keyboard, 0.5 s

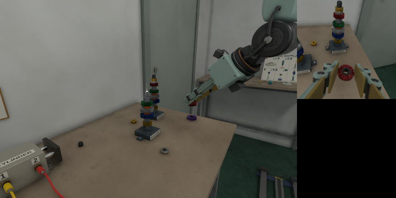R 187 206 638, -41 66 63, 84 -1 55, 42. Camera 351, -1 30 95, 100 2 0

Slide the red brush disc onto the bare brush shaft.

> a89 r73 s18 x10
